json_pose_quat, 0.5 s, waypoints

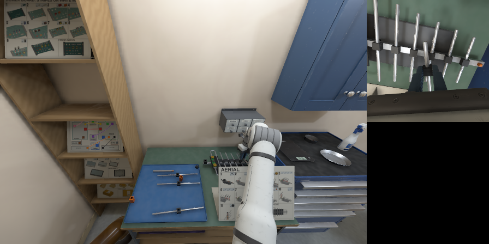R 665 -311 922, 0 1 -100, 27 -96 -1, 17. Base. Camera 14 148 1619, 86 -2 -51, -2 -100 0
{"arm": {"position": [0.665, -0.311, 0.922], "rotation": [0.006, -0.991, -0.137, -0.001], "gripper": 0.017}, "base": [0.000, 0.000, 0.000]}

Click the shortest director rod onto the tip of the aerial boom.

{"arm": {"position": [0.673, -0.441, 0.912], "rotation": [0.004, -1.000, -0.010, -0.003], "gripper": 0.000}, "base": [0.001, 0.000, 0.000]}
